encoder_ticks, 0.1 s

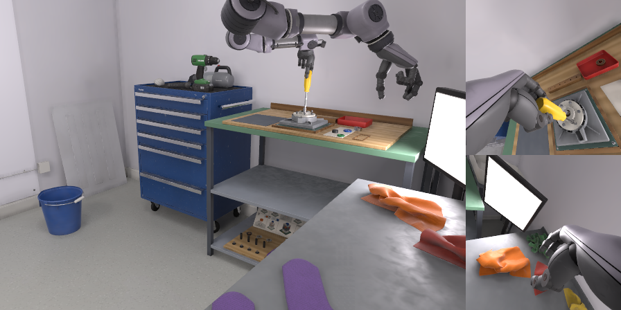R joints -21 28 114 11 -56 26, 380 -401 1121, 0 0 -100, 98 -17 0, 53, tips 15 13 124, 24 81 125, 5 81 126, -11 40 66, -27 38 59. L joints -3 1 98 -34 -79 62, 414 376 1112, -4 5 -100, -48 -88 -2, 18, tips 15 -28 124, 22 -63 125, 5 -59 125, -12 -43 56, -28 -40 51. Torso joints 795. Base. Camera -215 -1330 1243, 15 95 -29, 99 -15 1
1805,2368,3351,2172,1406,2343,53,15,13,124,24,81,125,5,81,126,-11,40,66,-27,38,59,2011,2064,3166,1663,1146,2756,18,15,-28,124,22,-63,125,5,-59,125,-12,-43,56,-28,-40,51,795,0,0,2048

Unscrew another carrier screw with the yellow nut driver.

1805,2366,3350,2170,1406,2342,53,15,12,124,24,81,125,5,81,126,-11,40,66,-27,38,59,1928,2149,3260,1866,1305,2464,4,21,-66,107,20,-37,113,5,-48,120,-12,-42,56,-27,-40,51,795,0,0,2048
